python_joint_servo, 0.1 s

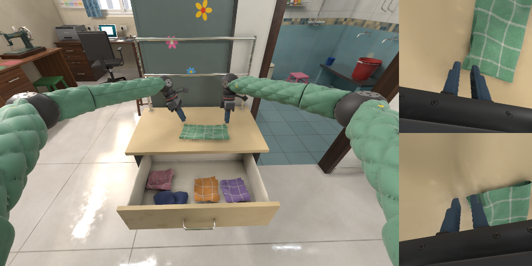R joints 86 30 -95 75 -85 90 -47, 908 -154 834, -17 0 -99, -98 -3 17, 19. L joints 86 32 -95 75 115 -73 -53, 911 92 843, -17 -43 -89, -98 5 17, 19. Torso joints 595. Base. Head 0 39. Camera 153 0 1364, 77 0 -64, 0 -100 0
right.servo_j([1.509, 0.522, -1.650, 1.310, -1.483, 1.565, -0.812])
right.gripper.move(0.019)
left.servo_j([1.505, 0.551, -1.665, 1.305, 2.008, -1.268, -0.926])
left.gripper.move(0.019)
torso.move(0.595)
base.move(0.000, 0.000, 0.000)
head.move(0.002, 0.680)

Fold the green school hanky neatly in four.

right.servo_j([1.522, 0.537, -1.660, 1.340, -1.497, 1.539, -0.797])
left.servo_j([1.525, 0.564, -1.682, 1.341, 1.988, -1.237, -0.863])
left.gripper.move(0.022)
torso.move(0.596)
